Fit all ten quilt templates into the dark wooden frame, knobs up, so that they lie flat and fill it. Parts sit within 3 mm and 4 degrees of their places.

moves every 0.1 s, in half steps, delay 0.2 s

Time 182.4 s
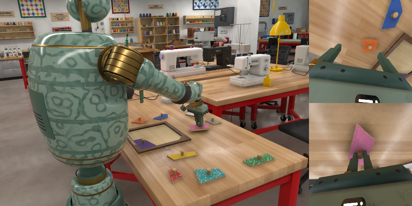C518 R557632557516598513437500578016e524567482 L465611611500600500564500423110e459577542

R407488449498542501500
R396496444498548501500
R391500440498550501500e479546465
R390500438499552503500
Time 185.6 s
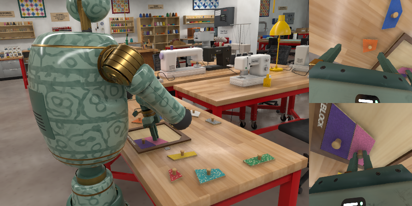C518 R496636523520598494530499596016e521586463 L465611611500600500564500423110e459577542

hold
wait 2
R500488500
R500476500
R500458500
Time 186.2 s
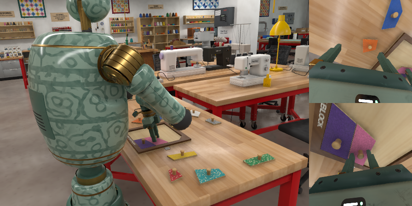C518 R496636522520598494530499596036e521586463 L465611611500600500564500423110e459577542

R499448498
R499462498
R500482500
hold
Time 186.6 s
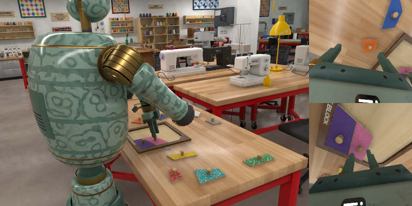C518 R496630522520598495530499596036e524582465 L465611611500600500564500423110e459577542

hold
hold
Le494506502
Le483518506
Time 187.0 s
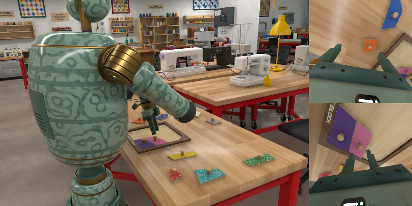C518 R496626522520598494530499596036e525580466 L465611611500600500564500423110e459577542

Le476524509
Le474524512
Le474522512
L499500498e480518510
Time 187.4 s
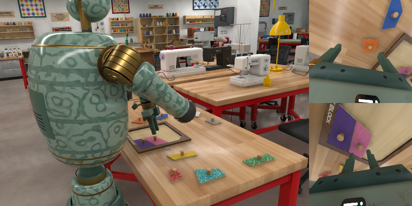C518 R496626522520598494530499596036e525580466 L465611611500600500564500423110e456579543

hold
hold
hold
B501501501
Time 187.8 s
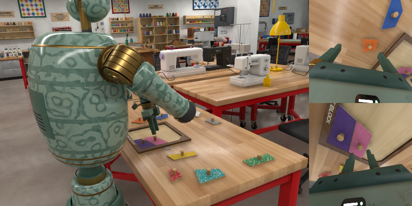C518 R496626522520598494530500596036e525580466 L465611611500600500564500423110e452583545

B503506506
R498498501 B507516515
B512527525
B516537534
B519545541
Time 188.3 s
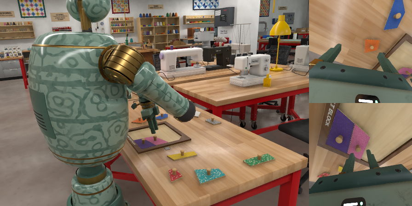C518 R494626526520598495528499596036e524580472 L462611614500600500565500424110e450583549

B522551546
B523555549
B523556551
B522554550
